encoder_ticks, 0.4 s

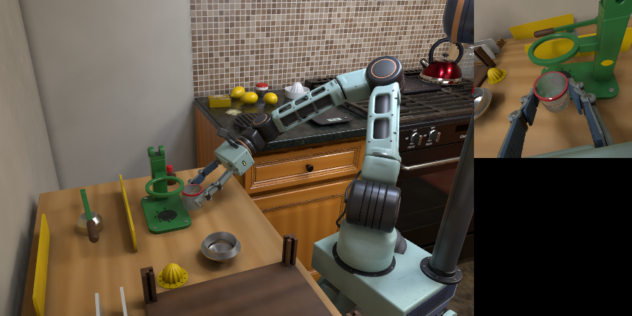R joints -33 -49 -101 125 21 32 82, 300 -369 65, 86 4 -50, 4 -100 0, 55. Torso joints 218. Base. Camera 711 461 618, -50 -75 -43, -84 55 1
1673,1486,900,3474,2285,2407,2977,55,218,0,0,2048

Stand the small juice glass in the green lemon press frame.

1591,1480,877,3445,2296,2367,2991,46,218,0,0,2048
